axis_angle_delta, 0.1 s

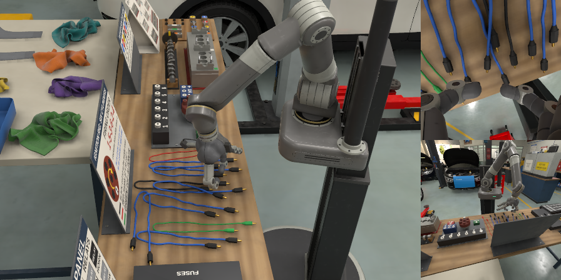R 342 251 87, -22 -8 -97, -19 -98 12, 28, tips 0 -27 158, 30 124 158, 0 25 160, -30 124 158. Base. Camera 198 1501 1171, 11 -79 -60, -99 -17 3

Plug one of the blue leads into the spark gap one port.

position: 0.0 0.0 -0.7; rotation: 0.23 0.86 -0.45 3.4; thumb: 0.0 0.0 0.0; index: 0.0 0.1 -0.1; middle: 0.0 0.0 0.0; ring: 0.0 0.1 -0.1
base: 0.0 0.0 0.0
